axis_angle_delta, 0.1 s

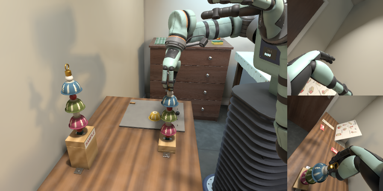R 524 72 240, 0 -1 -100, 63 78 -1, 7, tips 12 29 104, 21 49 105, 5 49 105. L 545 315 475, 94 -35 1, -33 -88 -34, 81, tips 13 10 103, 18 -89 104, 3 -90 105. Base. Camera 690 601 483, -13 -88 -45, -99 16 -1

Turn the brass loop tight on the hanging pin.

right position: 0.0 0.1 0.0; rotation: 0.01 0.02 -1.00 24.5; gripper: 0.0; thumb: 0.2 1.0 -0.4; index: -0.2 -0.6 -0.2; middle: 0.0 -0.4 -0.2
left position: 0.0 0.0 0.0; thumb: 0.0 0.0 0.0; middle: 0.0 0.0 0.0
base: 0.0 0.0 0.0
